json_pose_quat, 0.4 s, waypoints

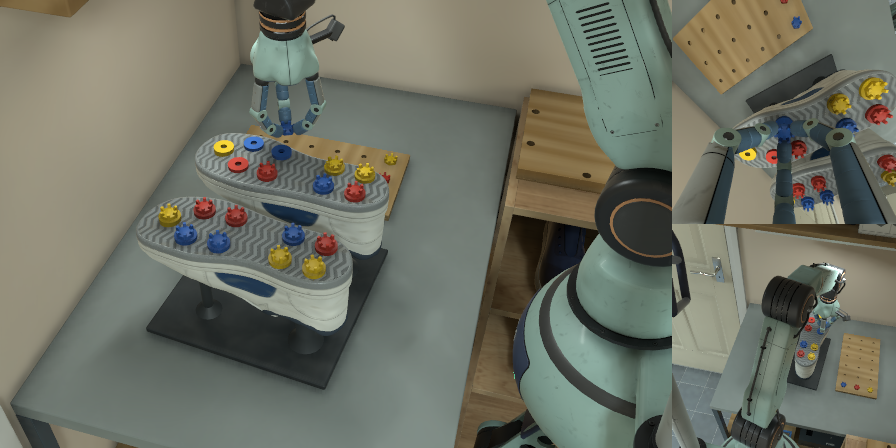R 470 -109 241, 0 -1 -100, -49 87 -1, 18, tips 0 -16 147, 15 8 146, -15 9 146. Base. Camera 144 714 895, 21 -69 -70, -95 -30 1
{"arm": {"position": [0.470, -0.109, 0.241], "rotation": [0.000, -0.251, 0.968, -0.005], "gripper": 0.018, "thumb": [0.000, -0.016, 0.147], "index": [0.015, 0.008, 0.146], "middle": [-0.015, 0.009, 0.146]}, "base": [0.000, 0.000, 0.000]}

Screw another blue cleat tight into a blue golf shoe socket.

{"arm": {"position": [0.476, -0.098, 0.234], "rotation": [0.001, -0.293, 0.956, -0.005], "gripper": 0.003, "thumb": [0.000, -0.013, 0.145], "index": [0.012, 0.007, 0.145], "middle": [-0.012, 0.006, 0.145]}}
